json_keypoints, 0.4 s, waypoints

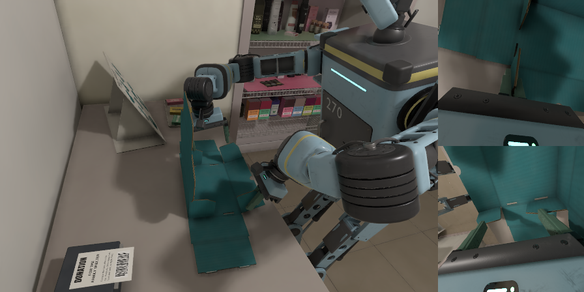R 491 -107 959, -23 -2 -97, 97 2 -23, 109. L 401 131 895, 46 2 -89, 4 -100 0, 2. Base. Camera 619 628 1459, -18 -81 -56, -98 16 7
{"right": {"points": [518.5, -104.8, 1075.5, 427.9, -108.1, 973.7, 553.8, -106.1, 943.8]}, "left": {"points": [345.7, 128.2, 1001.3, 401.7, 119.8, 894.9, 400.8, 142.1, 895.0]}, "base": [0.0, 0.0, 0.000]}

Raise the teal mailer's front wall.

{"right": {"points": [520.0, -105.5, 1068.1, 426.4, -109.4, 969.0, 551.8, -107.2, 935.5]}, "left": {"points": [394.9, 130.9, 1019.8, 414.8, 121.3, 901.4, 413.8, 141.4, 901.3]}}
